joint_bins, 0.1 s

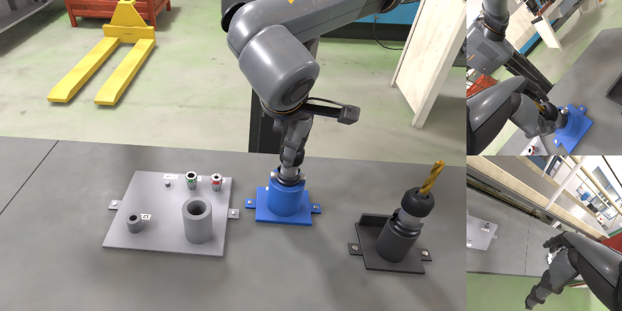R joints 61 72 -21 99 -108 96 -148, 561 -231 343, 0 0 -100, 100 0 0, 96, tips 17 -13 122, 29 106 124, 6 107 125, -18 107 121. L joints 91 55 -90 66 128 -113 -141, 570 287 154, 0 0 -100, 99 15 0, 40, tips 17 -17 124, 26 -74 125, 6 -73 125, -13 -42 57. Torso joints 673. Base. Camera 1011 412 519, -66 -37 -65, -50 87 2

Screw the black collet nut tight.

128 128 128 128 128 128 128 255 128 128 128 128 128 128 128 128 128 128 128 128 129 139 125 134 143 148 163 120 128 128 128 128 128 128 128 128 128 128 128 128 128 128 128 128
